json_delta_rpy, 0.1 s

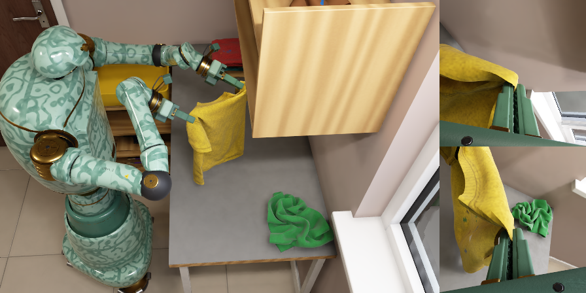R 454 -82 1206, 79 -1 -61, 37 -78 51, 3. L 624 65 1205, 86 -30 -41, 16 -60 78, 2. Base. Camera 501 -985 2193, 3 62 -78, 100 -5 0

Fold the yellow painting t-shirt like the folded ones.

{"right": {"position": {"x": 0.0, "y": -2.6, "z": -1.4}, "rotation": {"roll": 2.2, "pitch": 0.6, "yaw": -2.3}, "grip": 0.00}, "left": {"position": {"x": 6.3, "y": -11.8, "z": -2.1}, "rotation": {"roll": 1.4, "pitch": -1.1, "yaw": -1.8}, "grip": 0.00}}
